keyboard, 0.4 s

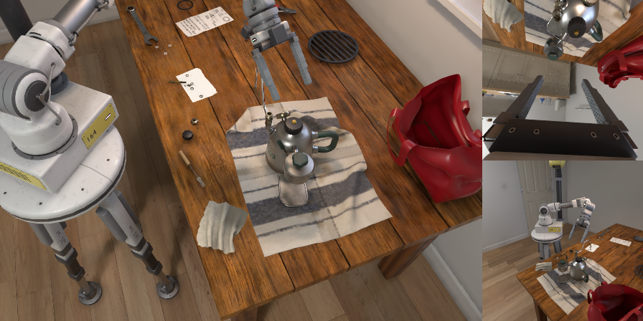R 112 634 647, 40 71 -59, 83 0 56, 80. Camera 932, 0 82 57, 100 0 0

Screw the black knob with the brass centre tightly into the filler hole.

esc
